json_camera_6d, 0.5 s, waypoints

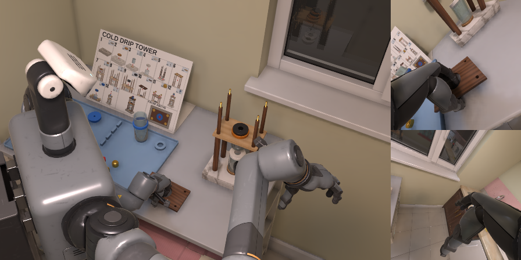R 252 153 1219, -3 69 72, 92 -27 30, 96, tips 17 -13 122, 29 106 123, 6 107 125, -18 107 121. L -126 238 1865, -13 65 75, -45 63 -63, 42, tips 17 -18 124, 26 -76 125, 6 -76 124, -13 -41 66. Base. Camera 2315, 3 -69 -72
{"right": {"position": [0.252, 0.153, 1.219], "rotation": [-0.401, -0.671, 0.624, 0.915, -0.269, 0.300], "gripper": 0.096, "thumb": [0.017, -0.013, 0.122], "index": [0.029, 0.106, 0.123], "middle": [0.006, 0.107, 0.125], "ring": [-0.018, 0.107, 0.121]}, "left": {"position": [-0.126, 0.238, 1.865], "rotation": [0.884, 0.419, -0.210, -0.450, 0.634, -0.629], "gripper": 0.042, "thumb": [0.017, -0.018, 0.124], "index": [0.026, -0.076, 0.125], "middle": [0.006, -0.076, 0.124], "ring": [-0.013, -0.041, 0.066]}, "base": [0.000, 0.000, 0.000]}

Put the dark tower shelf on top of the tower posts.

{"right": {"position": [0.252, 0.153, 1.219], "rotation": [-0.401, -0.671, 0.624, 0.915, -0.269, 0.300], "gripper": 0.096, "thumb": [0.017, -0.013, 0.122], "index": [0.029, 0.106, 0.124], "middle": [0.006, 0.107, 0.125], "ring": [-0.018, 0.107, 0.121]}, "left": {"position": [-0.126, 0.238, 1.865], "rotation": [0.883, 0.418, -0.211, -0.450, 0.634, -0.629], "gripper": 0.017, "thumb": [0.017, -0.032, 0.124], "index": [0.025, -0.063, 0.125], "middle": [0.006, -0.063, 0.124], "ring": [-0.013, -0.041, 0.066]}, "base": [0.000, 0.000, 0.000]}
